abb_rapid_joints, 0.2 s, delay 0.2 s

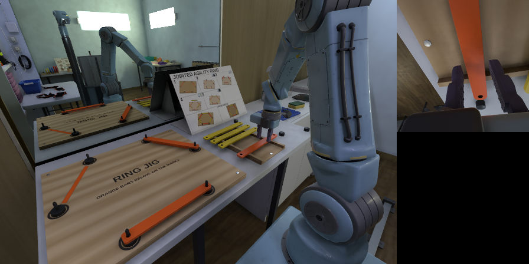R joints 12 14 -27 127 -2 47 -149, 354 -213 44, 0 0 -100, 100 1 0, 33. Torso joints 412. Base. Camera 25 400 399, 70 -56 -44, -63 -77 -3
MoveAbsJ [12.4,14.1,-27.0,127.4,-2.4,47.2,-149.3], vmax, fine, tool0;
g_MoveTo 32.7;
Set_torso [412.1];
Set_base [0.0,0.0,0.0];

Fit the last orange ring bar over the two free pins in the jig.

MoveAbsJ [13.5,16.3,-25.9,128.4,0.6,43.6,-150.0], vmax, fine, tool0;
Set_base [0.0,-0.1,0.0];
